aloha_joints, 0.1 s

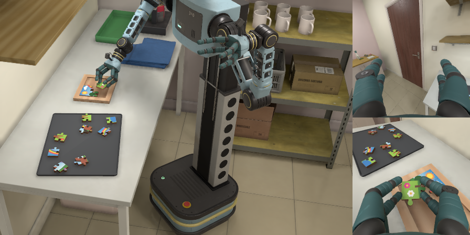R joints -44 61 -5 110 144 3 -8, 385 -329 80, 75 29 -59, 37 -93 1, 34, tips 19 -25 131, 19 25 131, -19 27 131, -19 -27 131. L joints 3 45 73 132 -97 85 -100, 361 470 627, 99 -8 -7, -9 -99 -12, 112, tips 19 66 131, 19 -66 131, -19 -66 131, -19 66 131. Torso joints 832. Base. Camera 1234 1504 1381, -47 -65 -60, -83 56 4
[0.059, 0.779, 1.282, 2.303, -1.691, 1.491, -1.743, 1.00, 0.019, 0.066, 0.131, 0.019, -0.066, 0.131, -0.019, -0.066, 0.131, -0.019, 0.066, 0.131, -0.772, 1.065, -0.085, 1.924, 2.506, 0.051, -0.137, 0.30, 0.019, -0.025, 0.131, 0.019, 0.025, 0.131, -0.019, 0.027, 0.131, -0.019, -0.027, 0.131, 0.832, 0.000, 0.000, 0.000]

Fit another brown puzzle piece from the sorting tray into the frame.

[0.059, 0.779, 1.282, 2.303, -1.691, 1.491, -1.743, 1.00, 0.019, 0.066, 0.131, 0.019, -0.066, 0.131, -0.019, -0.066, 0.131, -0.019, 0.066, 0.131, -0.657, 1.119, -0.141, 1.814, 2.464, -0.190, -0.153, 0.31, 0.019, -0.025, 0.131, 0.019, 0.025, 0.131, -0.019, -0.012, 0.113, -0.019, 0.012, 0.113, 0.832, 0.000, 0.000, 0.000]
